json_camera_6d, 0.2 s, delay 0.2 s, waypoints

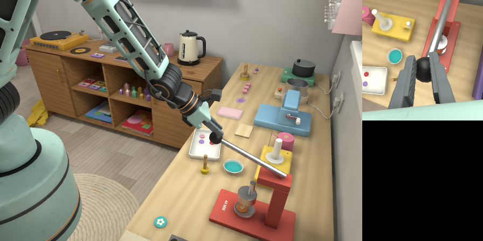R 121 38 764, 70 59 40, 1 55 -83, 18. Camera 768, 0 -83 -56
{"arm": {"position": [0.121, 0.038, 0.764], "rotation": [0.714, -0.586, -0.384, 0.007, 0.555, -0.832], "gripper": 0.018}}

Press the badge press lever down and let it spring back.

{"arm": {"position": [0.080, 0.027, 0.745], "rotation": [0.711, -0.588, -0.386, 0.008, 0.556, -0.831], "gripper": 0.047}}
